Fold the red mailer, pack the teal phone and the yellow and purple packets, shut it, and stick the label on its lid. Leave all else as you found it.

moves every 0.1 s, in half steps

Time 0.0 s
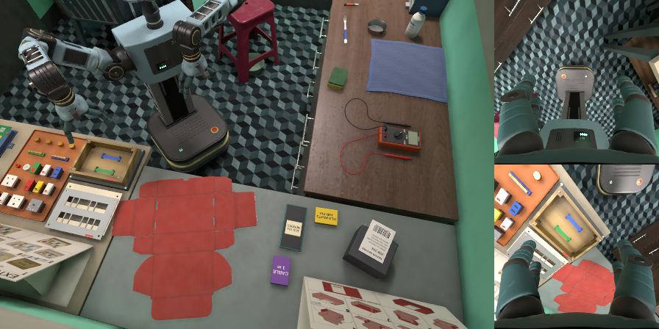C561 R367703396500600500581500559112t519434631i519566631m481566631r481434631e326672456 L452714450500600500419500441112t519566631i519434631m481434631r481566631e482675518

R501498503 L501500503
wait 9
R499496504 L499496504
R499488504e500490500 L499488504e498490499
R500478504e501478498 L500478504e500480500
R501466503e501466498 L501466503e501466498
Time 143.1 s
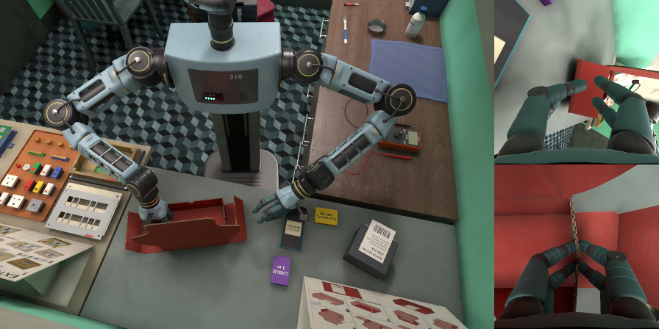C561 R424750325503595469401500490000t518494630i519508631m481507630r481493630e364680389 L510740332426556464450417476009t519532631i519507617m481467631r481533631e604679398

Li500512489
L494514500499500502500i500511488
L485540501497500507500i500508490
L467550498496500509500i500505491
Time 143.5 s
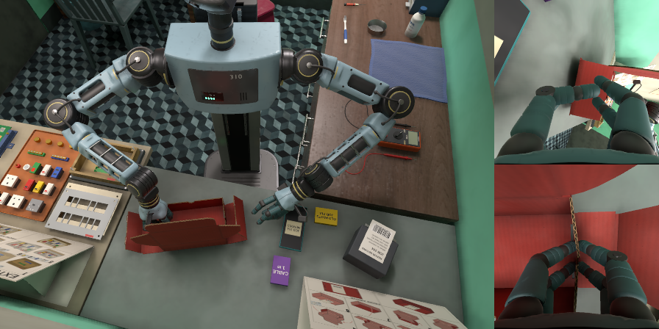C561 R424750325503595469401500490000t518494630i519508631m481507630r481493630e364680389 L508743332424554463452416476000t519532631i519519604m481467631r481533631e604681397

L446540497495498509500i500503493e474536460
L429524495i500502493e469540456
R499508502 L419510493499500504500i500501494e465552463
L426500493499500502500i500501494e465558478
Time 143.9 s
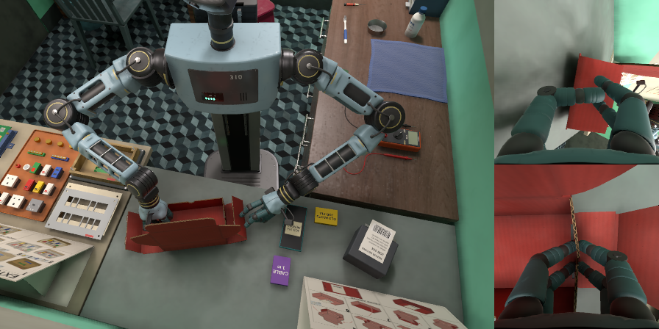C561 R424750325503595469401500490000t518494630i519508631m481507630r481493630e364681389 L497747331422551463455414478000t519532631i519521596m481467631r481533631e599688391

L443490493i500500494
L456480496494502498500i500500494
L461468500489510489500i500500494
L456462503482518478500i500500494
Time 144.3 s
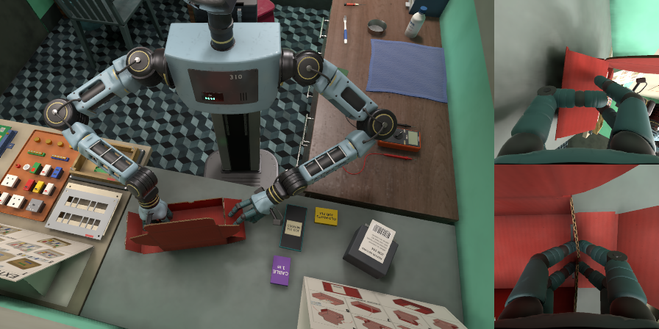C561 R424750325503595469401500490000t518494630i519508631m481507630r481493630e364681389 L489744330423552463451415482000t519532631i519522589m481467631r481533631e595694389

L447462504476522467500i500499494
L442470506474524456500
L440478507472524449500m500502501
R501504503 L444488507474520443500m500504501e431508427
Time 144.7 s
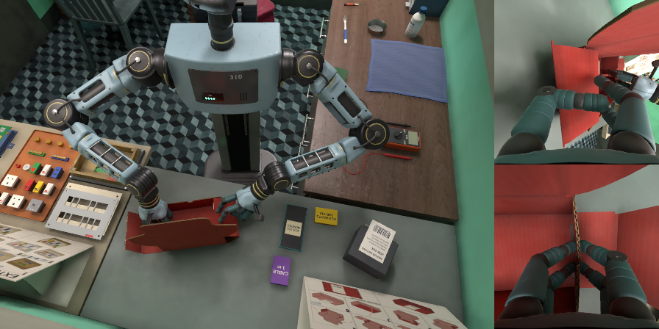C561 R424750325503595469401500490000t518495630i519508631m481507630r481493630e364681389 L481740331431563465433426500000t519532631i519521584m481465631r481533631e588697381

R501500503 L449496504479512441500m500507500
R501498503 L456504503486502441500m500512499
R499498502 L464510499492494441500m500516498
L472516500498486444500r500497501
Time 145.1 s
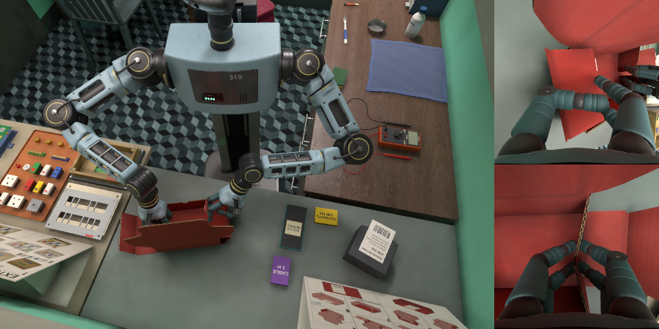C561 R423750325503595469401500490000t518494630i519509631m481508630r481494629e364680389 L474740331456581460411456508000t519532631i519521584m481466632r481536630e575697369

L479526499502480443500m500515497r500494501
L491534496503478446500m500512497r500491502
L508534496504480448500
L523538496505480453500m500492501r500489501
